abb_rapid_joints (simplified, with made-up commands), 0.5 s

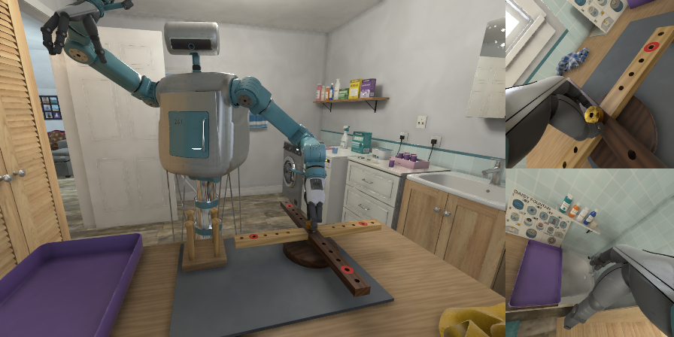R joints 123 20 -79 88 -96 99 -113, 469 -57 570, 0 0 -100, 100 0 0, 96, tips 15 -12 123, 21 106 124, 4 106 125. L joints -39 38 37 112 46 -53 6, 274 541 100, 1 1 -100, -96 -30 -1, 16, tips 16 -25 124, 15 -70 125, 6 -43 71. Torso joints 459. Base. Camera 914 589 431, -91 -34 -25, -35 94 0
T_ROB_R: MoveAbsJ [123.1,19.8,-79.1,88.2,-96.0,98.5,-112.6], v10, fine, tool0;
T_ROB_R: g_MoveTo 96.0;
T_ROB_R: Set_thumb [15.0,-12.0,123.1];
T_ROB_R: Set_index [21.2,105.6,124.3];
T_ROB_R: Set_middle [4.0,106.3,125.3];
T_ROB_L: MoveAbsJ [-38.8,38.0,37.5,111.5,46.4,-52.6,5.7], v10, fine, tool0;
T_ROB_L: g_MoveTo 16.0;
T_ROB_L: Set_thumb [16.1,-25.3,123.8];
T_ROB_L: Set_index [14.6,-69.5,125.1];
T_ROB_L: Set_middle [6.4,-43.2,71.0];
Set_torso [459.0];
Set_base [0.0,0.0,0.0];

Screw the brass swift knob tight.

T_ROB_R: MoveAbsJ [123.2,19.7,-79.1,87.9,-96.0,98.6,-112.7], v10, fine, tool0;
T_ROB_L: MoveAbsJ [-36.1,56.9,31.8,86.3,101.0,-62.5,-72.5], v300, fine, tool0;
T_ROB_L: g_MoveTo 1.3;
T_ROB_L: Set_thumb [16.3,-40.4,119.7];
T_ROB_L: Set_index [17.2,-50.7,120.2];
T_ROB_L: Set_middle [6.5,-43.3,66.0];
Set_torso [457.8];
Set_base [0.2,-0.1,0.0];
